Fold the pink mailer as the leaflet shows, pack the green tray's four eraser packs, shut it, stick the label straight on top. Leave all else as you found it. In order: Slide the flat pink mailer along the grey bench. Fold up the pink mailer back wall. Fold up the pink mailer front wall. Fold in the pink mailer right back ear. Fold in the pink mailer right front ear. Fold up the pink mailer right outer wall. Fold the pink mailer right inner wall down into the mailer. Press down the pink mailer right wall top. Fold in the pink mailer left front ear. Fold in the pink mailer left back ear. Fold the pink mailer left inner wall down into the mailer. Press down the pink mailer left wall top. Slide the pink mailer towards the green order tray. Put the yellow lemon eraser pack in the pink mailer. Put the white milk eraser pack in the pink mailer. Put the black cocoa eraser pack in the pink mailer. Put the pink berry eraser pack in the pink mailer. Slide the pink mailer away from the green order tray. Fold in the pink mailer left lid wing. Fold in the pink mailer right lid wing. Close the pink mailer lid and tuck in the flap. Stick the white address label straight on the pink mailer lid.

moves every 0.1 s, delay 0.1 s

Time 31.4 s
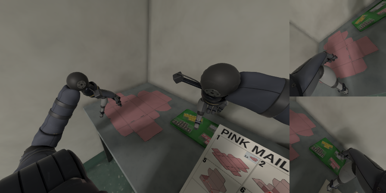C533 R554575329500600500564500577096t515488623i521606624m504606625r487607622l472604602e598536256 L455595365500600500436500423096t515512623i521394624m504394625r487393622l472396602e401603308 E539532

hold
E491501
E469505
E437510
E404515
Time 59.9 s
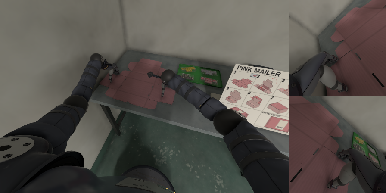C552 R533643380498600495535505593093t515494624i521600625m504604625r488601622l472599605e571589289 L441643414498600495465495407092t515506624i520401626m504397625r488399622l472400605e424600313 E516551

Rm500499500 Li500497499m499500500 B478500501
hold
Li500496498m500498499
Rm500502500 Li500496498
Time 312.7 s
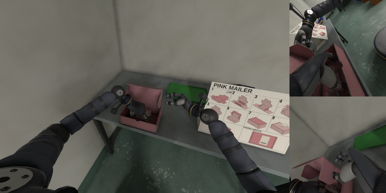C541 R533609368408527528530503595034t515523624i523571625m506571625r490540566l478539559e594616257 L492635356505599510403503526076t515499625i523408625m506408625r490460565l479461559e410602309 E517541

R499511500497498500500i500503500m500503500 L498462492493486499500t500499499i500501500m500501500
R498510499497498500500t500494500i500506500m500506500 L496470490493484498500t501496500i500503500m500503500e486489498
R499510499497498500500t500497500i500503500m500503500 L496475489493483497500t500498500i500502500m500501500
R499510499497498500500t501494500i500506500m500506500 L496477489494482497500m500501500
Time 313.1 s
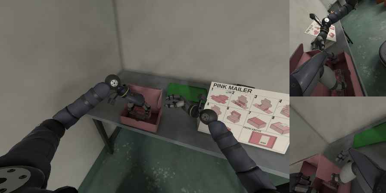C541 R532612367407528524527507596042t514518624i523575625m506576626r490540566l478539559e594616257 L491620353506600503401506510075t515498624i523409625m506408625r491460566l479461559e405597310 E517541

R499509499497498500500t501497500i500503500m500503500 L498476490494482498500t500499500m500501500
R499510499496497500500t500493500i500506500m500506500 L499474493493483498500
R499510499496497500500t500497500i500503500m500503500 L501472497493483498500t500498500i501502500
R499510500497498500500t500493500i500506500m500506500 L503469500493483498500t500499500i501501500m500501500
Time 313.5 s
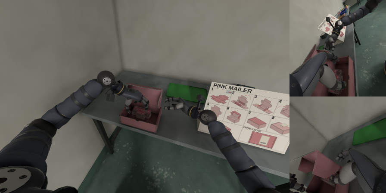C541 R532617367406529519523512597054t515512624i524582626m506582626r490540566l478539559e594616258 L490608349510599495402509480071t515496624i523410625m506410625r491460566l479461559e401593308 E517541

R499510500497498499500t500497500i500503500m500503500 L506465502493483498500t500498500i500502500
R498510499497498499500t500493500i500506500m500506500 L508462504494482498500t500499500m500502500
R498510499497498500500t500496500i500503500m500503500 L509463506493482498500i500502500m500501500
R497511501497497500500t500493500i500506500m500506500 L510465510493483499500t500499500m500502500
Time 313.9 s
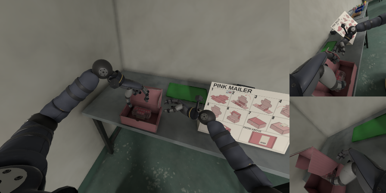C541 R532621367406530515520516597064t515507624i524587626m506587626r490540566l478539559e594616259 L491595349515598489410509458068t515494624i524412625m506411625r491460566l479461559e403589313 E517541

R496513504497497500500t500496500 L512468515493483499500m500500501
R490514506497498500500t500495500i500505500m500505500 L515476521493483499500t500498500m500502500
R483516507496499500500 L517485526493483499500i500501500m500501500
R483516503497499500500 L519493530493483499500t500494500i500504500m500503499l500500499
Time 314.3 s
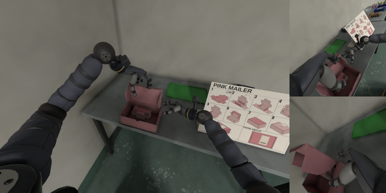C541 R529627368405531509516521596078t515500624i524593626m506593626r490540566l478539559e590616262 L497579355521596483426504433066t515493624i524413625m506413626r491460566l479461559e411582321 E517541

R489515497498499500500t500501500 L520499533493483499500t500499500i500501500m500501500l500500501
R496513497498499500500t500501500 L523504535493483499500t500499500i500501500m500501500l500500501
R500510499 L525507536493483500500m500501500
R501507500 L525513536493484500500i500501500
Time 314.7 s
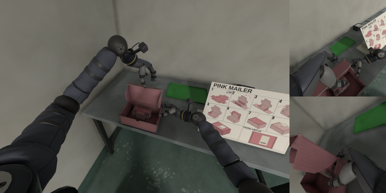C541 R524633368405531507515525596081t518498624i524595626m506595626r490540566l478539559e587617263 L506578369527594478445496417061t515490624i524415625m506415625r491460566l479461560e423579327 E517541

Rt495501500 L522516532494485499500l500500499
Rt492502500 L513512520497490499500
Rt491503500 L504504507
Rt489504500
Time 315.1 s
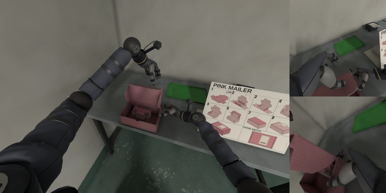C541 R524634368405530506514526596083t521497624i524595626m506595626r490540566l478539559e586617263 L515583381532591475463488408060t515491624i524416625m506416625r491460566l479461560e434578330 E517541

Rt489504500
R500503500t488504500
Rt488504500
Rt487505500
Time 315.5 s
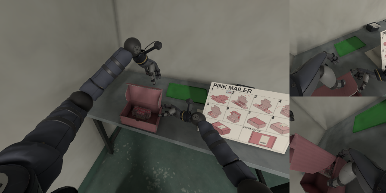C541 R524634368405530506514526596083t519497624i524595626m506595626r490540566l478539559e586617264 L515583382532592476463489408060t515491624i524416625m506416625r491460566l479461559e435578330 E517541

R500504499 L500500500
Rt486505499
Rt486505499
Rt486506499
Rt486506499
Rt485506499
hold
